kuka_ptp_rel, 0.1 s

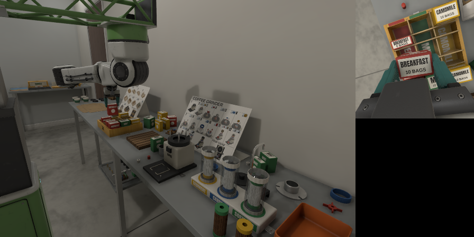R joints -122 84 88 84 -70 -77 -46, 449 596 184, 4 35 -94, 99 -13 0, 65. Torso joints 441. Base. Camera 23 -685 483, 59 75 -30, 79 -62 1

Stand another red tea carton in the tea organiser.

PTP_REL {A1 2.09, A2 -0.18, A3 -0.48, A4 -6.65, A5 -0.20, A6 1.05, A7 2.67}
GRIP(62.1)
SET_torso({t1 1.0})
